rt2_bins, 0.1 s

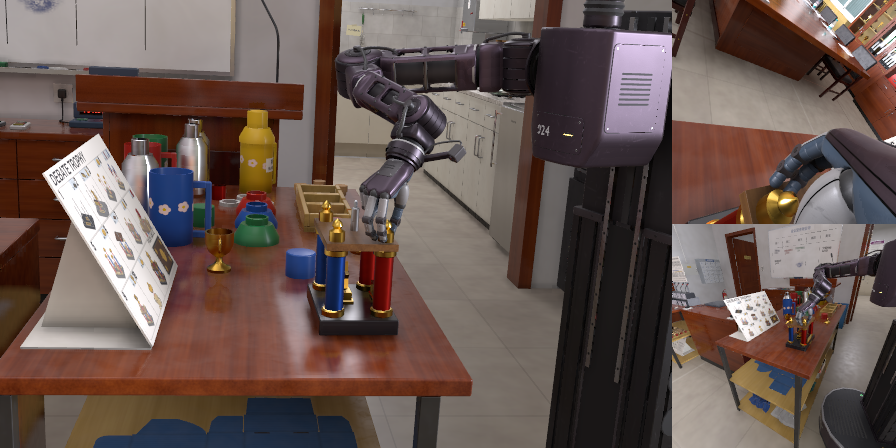R 415 -37 929, 0 0 -100, 91 41 0, 28, tips 6 18 104, 21 58 105, 4 59 105, -8 34 48, -18 34 44. Base. Camera 1051 1065 1245, -43 -87 -23, -90 43 5

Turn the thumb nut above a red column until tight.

0 128 128 128 128 128 128 158 127 129 128 128 128 128 128 128 128 128 128 128 128 128 128 128 128 128
